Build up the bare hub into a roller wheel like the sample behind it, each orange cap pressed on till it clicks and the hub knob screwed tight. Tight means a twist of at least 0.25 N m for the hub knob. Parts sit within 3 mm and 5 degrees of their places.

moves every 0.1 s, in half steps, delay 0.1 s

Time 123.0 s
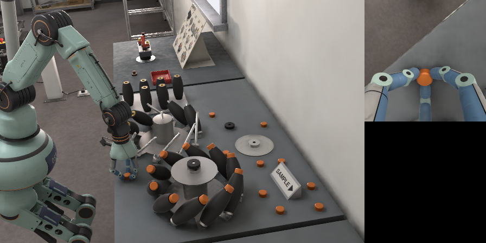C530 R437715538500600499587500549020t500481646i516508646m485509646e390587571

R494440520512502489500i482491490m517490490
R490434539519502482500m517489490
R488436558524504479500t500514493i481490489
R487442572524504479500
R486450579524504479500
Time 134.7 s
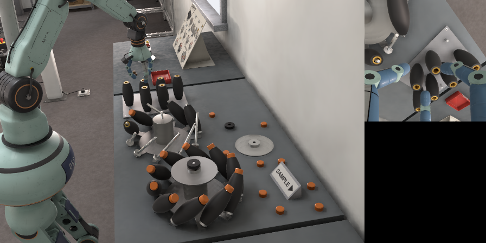C530 R448668649499600510459491591057t500464646i532518646m469518646e402557587

R496540548489468496500
R496538531491476498500
R499534516494484499500
R499518506
hold
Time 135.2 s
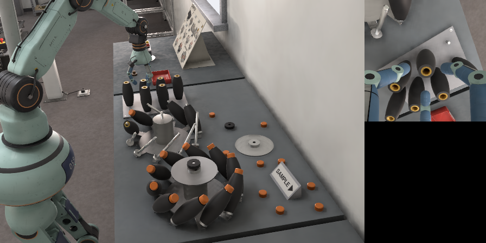C530 R447679659500600500438500578057t500464646i532518646m469518646e405569599

hold
R498532500t500505500i496498500m504497500
R498562502502500500500t500511500i490495500m510494500
R499558504
R500536502t500505498i493496498m507496498
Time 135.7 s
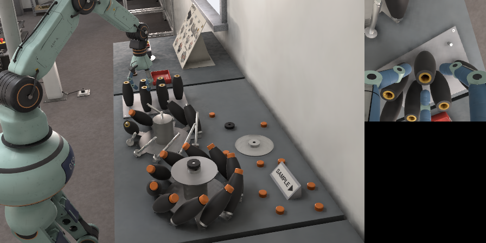C530 R447686659500600500437500578049t500468646i529516646m472516646e407572602

R500518500t500503500i498498500m503498500
Rt500506498i493496498m507496498
Rt500514496i484491494m516491494
Rt500522490i474485486m526485485
Rt500521491
R498498500t500519492i477487488m523487488
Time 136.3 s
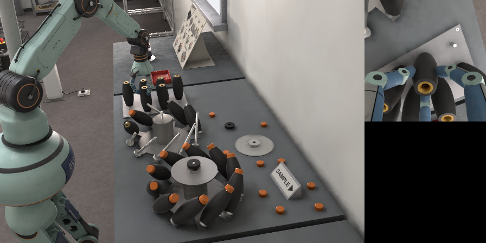C530 R447691660500600501437499578036t500474646i523513646m477513646e408575603

R498480500500498498500t500517493i479487489m522488489
R500460500497494496500i479488490m521488490
R504450501494484493500t500516493i480488490m520489490
R507450503491476488500t500516494
R504454499490472484500t500515494i481489491
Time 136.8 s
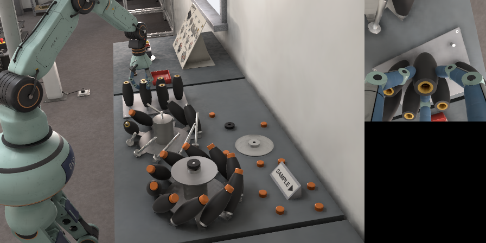C530 R447682660505600498431505572036t500474646i523514646m477513646e405571602

R501454494490470484500m519489491
R497458484490470484500
R493464475490470484500i482489491
R488470470488470482500t500514494m519490491
R485476466488470482500m518490491
